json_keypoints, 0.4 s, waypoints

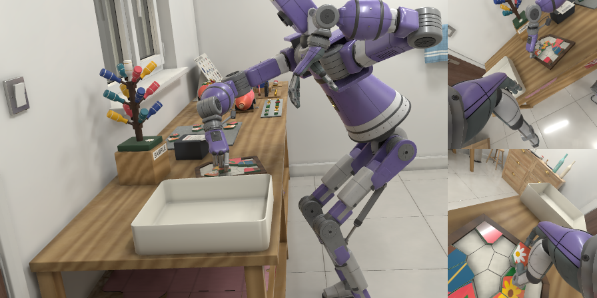R 502 208 30, 0 -9 -100, -3 100 -9, 25, tips 17 19 107, 16 73 107, 6 45 63, -10 42 56. L 231 412 285, -27 18 -94, -94 16 30, 96, tips 15 12 123, 21 -106 124, 4 -106 125, -12 -107 122. Base. Camera 669 1820 560, -10 -96 -27, -99 14 -11
{"right": {"points": [501.5, 219.4, 149.7, 502.3, 186.0, 32.3, 500.9, 230.9, 28.1], "thumb": [16.8, 19.0, 107.2], "index": [16.5, 73.3, 107.5], "middle": [6.3, 44.8, 62.6], "ring": [-10.1, 42.4, 56.2]}, "left": {"points": [264.0, 390.4, 398.3, 177.0, 422.0, 302.4, 285.9, 402.9, 267.4], "thumb": [15.1, 12.0, 123.1], "index": [21.1, -105.7, 124.2], "middle": [4.0, -106.2, 125.3], "ring": [-12.5, -106.9, 121.5]}, "base": [0.0, 0.0, 0.000]}

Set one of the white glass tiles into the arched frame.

{"right": {"points": [502.4, 219.4, 143.5, 502.9, 193.3, 25.5, 502.3, 223.2, 22.7], "thumb": [17.4, 29.8, 104.2], "index": [17.6, 64.9, 104.9], "ring": [-10.1, 43.4, 55.3]}, "left": {"points": [263.0, 390.6, 398.5, 176.5, 422.2, 302.2, 285.7, 403.5, 267.8]}, "base": [-0.4, 0.3, 0.000]}
